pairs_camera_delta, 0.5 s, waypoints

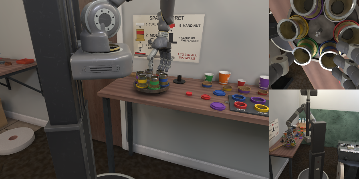R 134 -131 1089, -14 95 27, 76 -7 65, 79, tips 0 -53 176, 30 51 178, 0 50 178, -30 50 178. Base. Camera 458, -1 -92 -39

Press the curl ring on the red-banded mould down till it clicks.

position x=-8 y=-3 z=+49 rotation rx=+0.0 ry=+0.0 rz=-0.1 grip=+1 thumb thumb_x=+0 thumb_y=+0 thumb_z=-1 index index_x=+0 index_y=+0 index_z=+0 middle middle_x=+0 middle_y=+0 middle_z=+0 ring ring_x=+0 ring_y=+0 ring_z=+0 | base forward=+0 left=+0 turn_left=+0.0
